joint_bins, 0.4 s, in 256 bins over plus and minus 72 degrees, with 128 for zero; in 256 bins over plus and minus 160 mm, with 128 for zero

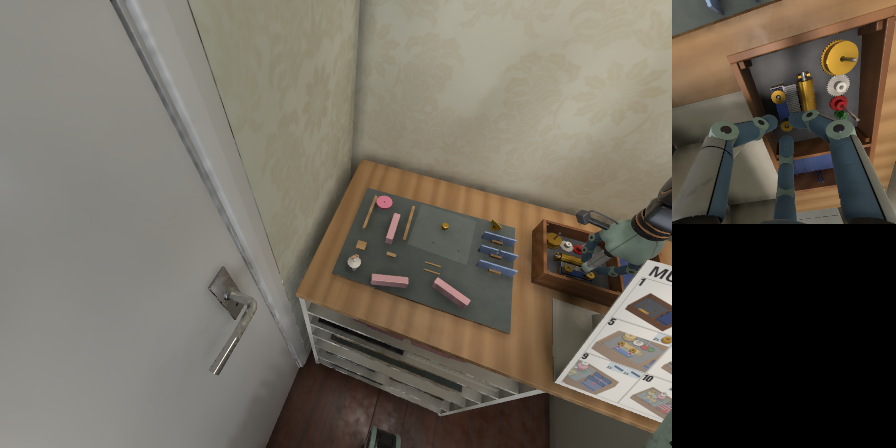R joints 19 41 82 3 50 24, 541 -187 84, 1 0 -100, 71 -70 0, 20, tips 0 -18 146, 18 5 146, -14 12 146. Torso joints 279. Base. Camera 39 235 699, 54 20 -82, 36 -93 0

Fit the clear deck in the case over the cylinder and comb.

112 123 134 126 124 92 41 128 127 129 128 130 128 127 127 129 128 128 128 128
